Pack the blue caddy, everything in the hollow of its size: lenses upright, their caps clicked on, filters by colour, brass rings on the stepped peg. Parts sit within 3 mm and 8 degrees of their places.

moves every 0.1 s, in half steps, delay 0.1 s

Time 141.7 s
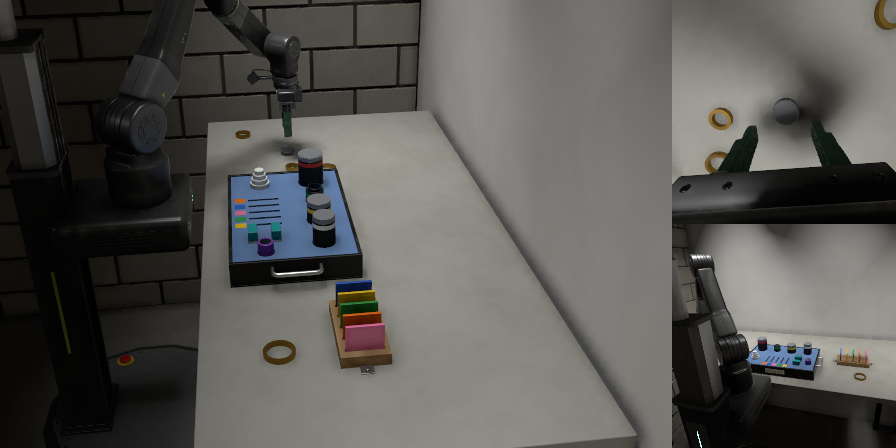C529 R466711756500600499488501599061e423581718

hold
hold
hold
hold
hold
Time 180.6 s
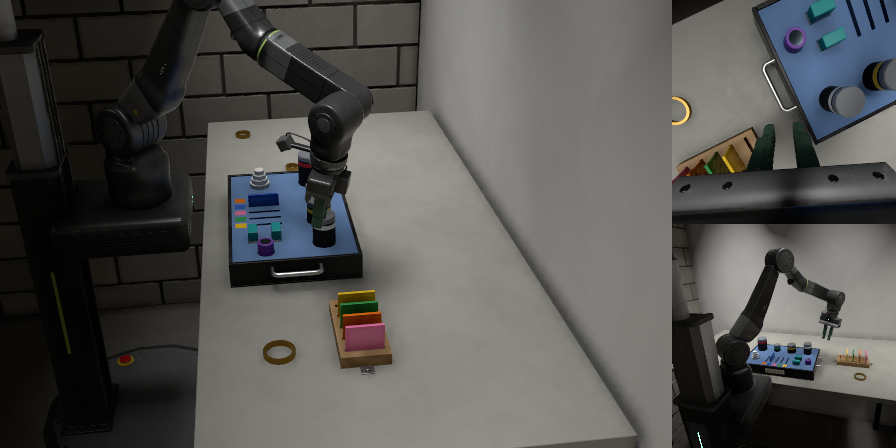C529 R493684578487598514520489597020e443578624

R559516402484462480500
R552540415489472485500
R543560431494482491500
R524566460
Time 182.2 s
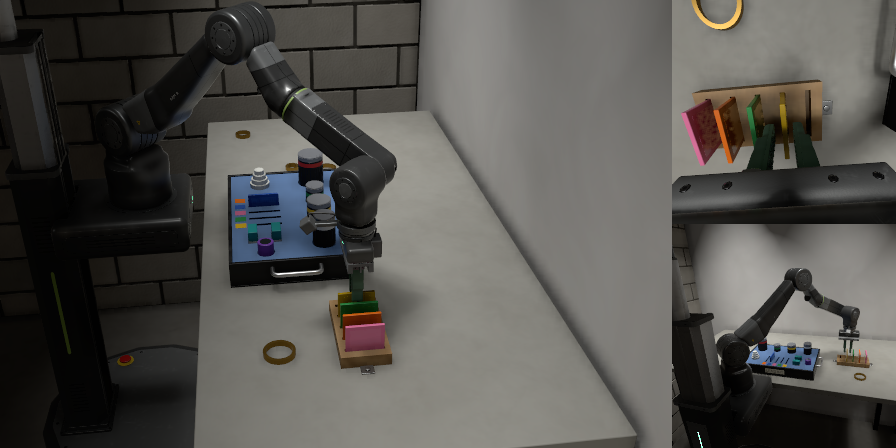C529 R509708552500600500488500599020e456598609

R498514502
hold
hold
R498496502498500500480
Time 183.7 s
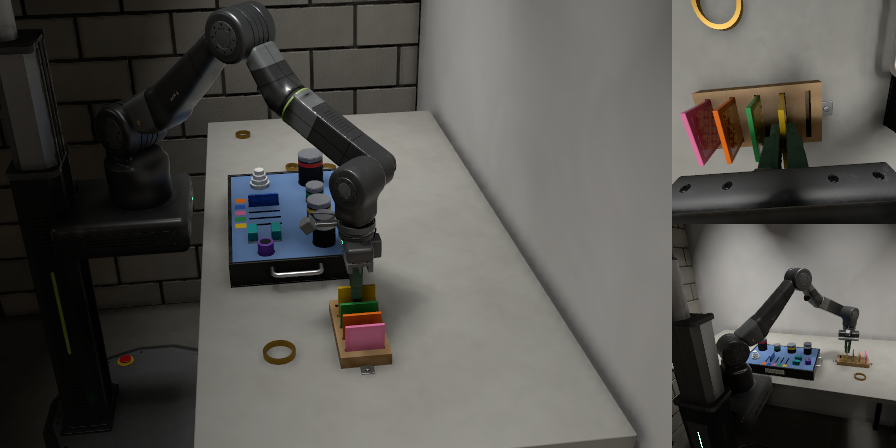C529 R509704552500600499488501599005e455596610

R477416532
R465416552
R455426570
R449442579
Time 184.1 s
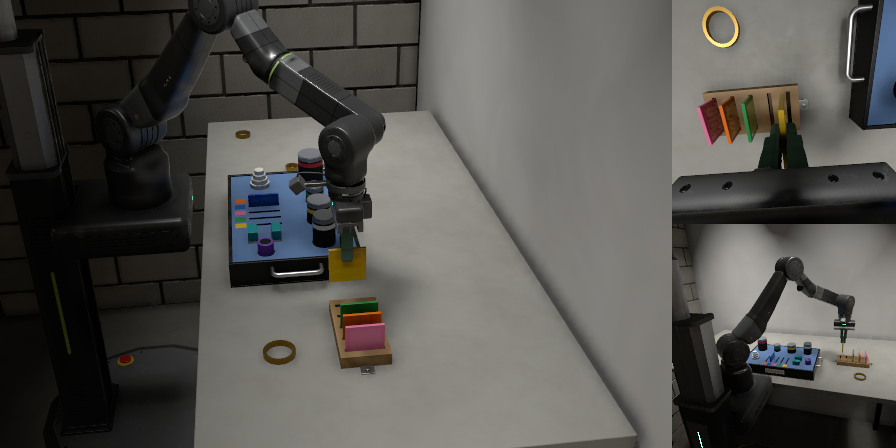C529 R502687562500600499488501599005e445582620

R444456585
R443464588
R441470590
R441476592
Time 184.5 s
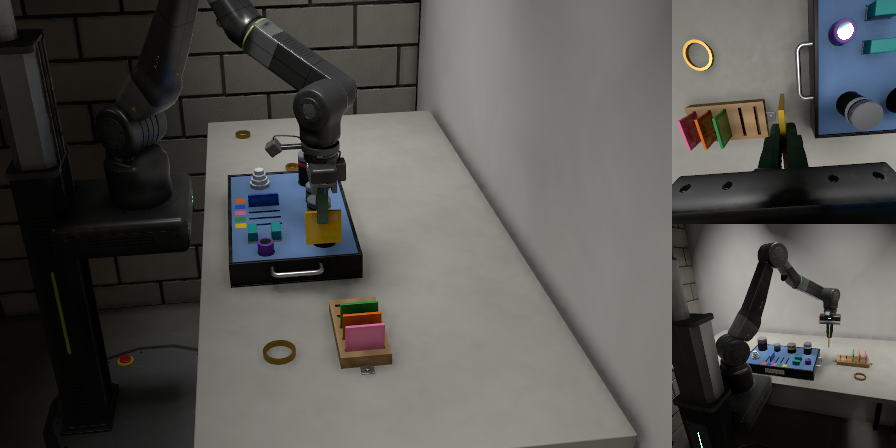C529 R492680579500600499488501599005e436572630

R438482594
R438486594
R440490594
R440496594
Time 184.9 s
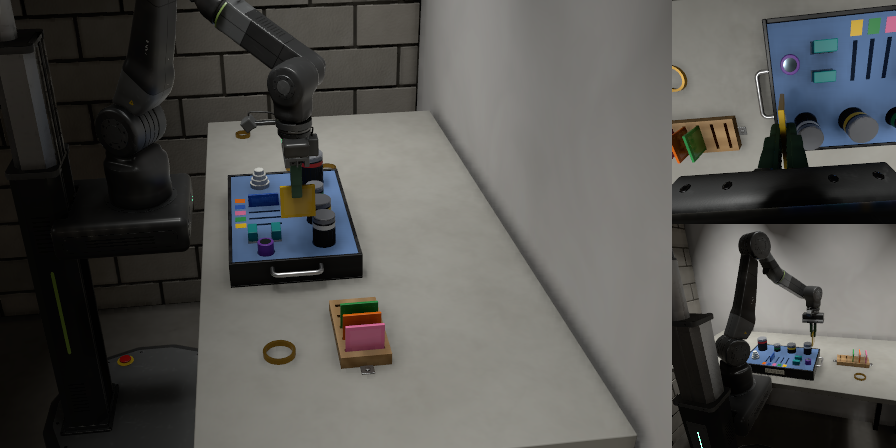C529 R479677599500600499488501599005e422563642

R441506592
R441516590
R447532581
R455546569
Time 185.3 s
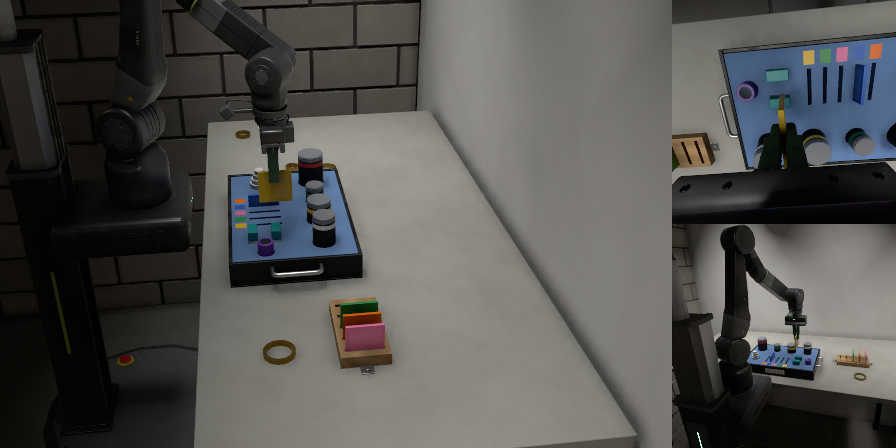C529 R465680620500600499488501599005e407557653

R470560549
R480566531
R489558514
R497542505
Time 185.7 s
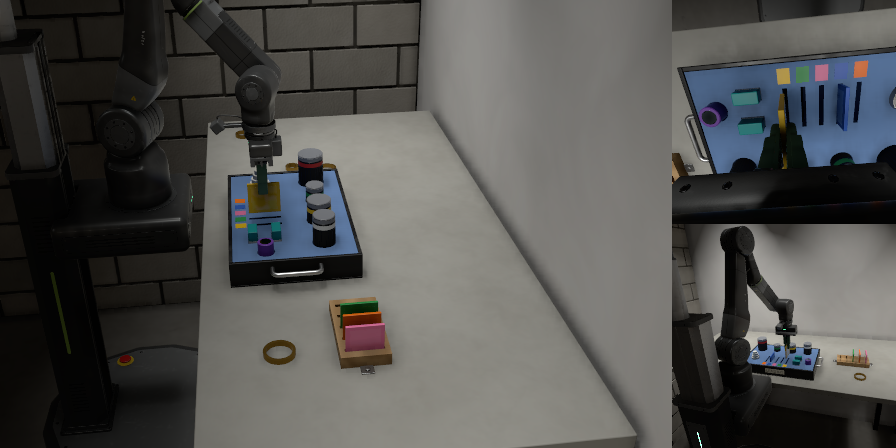C529 R460694628500600499488501599005e414559654

R500522502
hold
hold
hold
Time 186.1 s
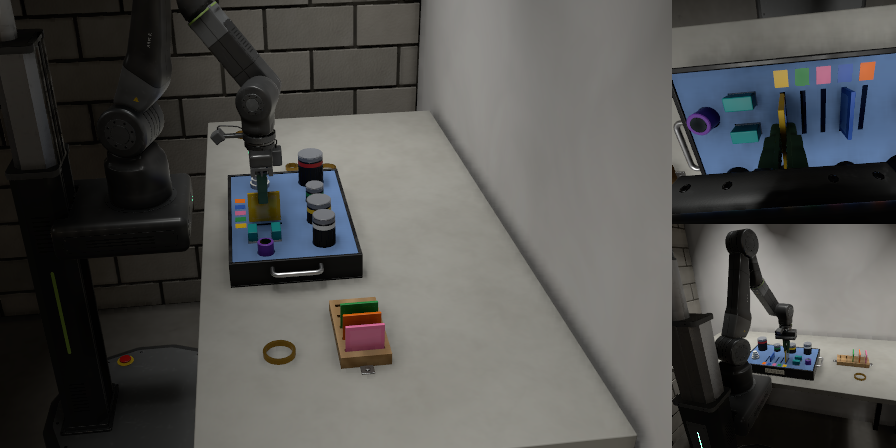C529 R460697628500600499488501599005e417560653

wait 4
R500500500
hold
R500500500
hold
hold
R500506502
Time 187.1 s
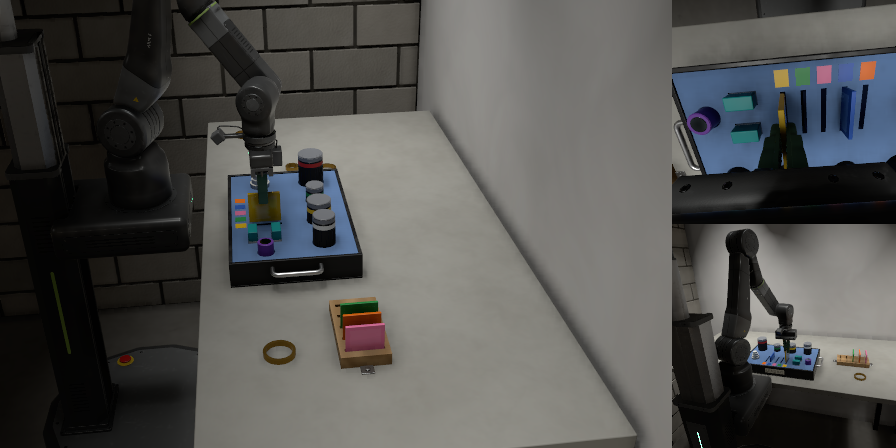C529 R460697628500600499488501599005e417560653

R500512502
R500514502
R500514502
hold
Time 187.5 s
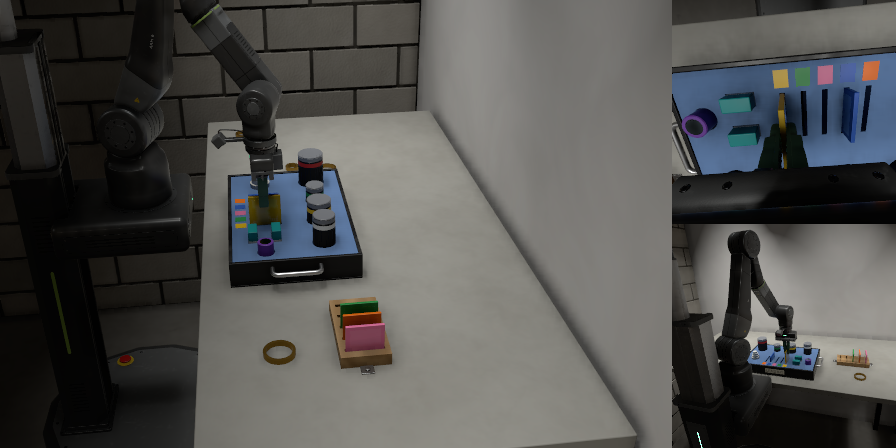C529 R460700628500600499488501599005e420561652

hold
R498500500
hold
R498502500
R500514502
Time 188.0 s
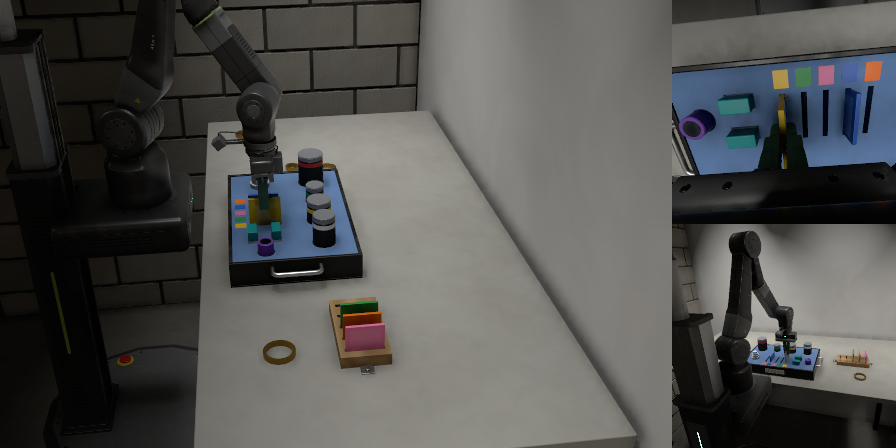C529 R460700628500600499488501599005e421561652

R500528502
R500536500
R498536500
R498524500
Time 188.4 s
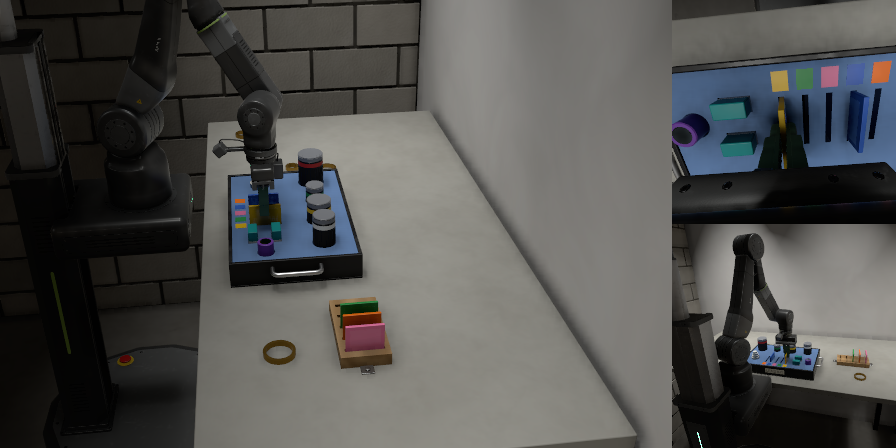C529 R461706628500600499488500599005e429565651

R498510500500500500511
R498502502
R500500502
hold
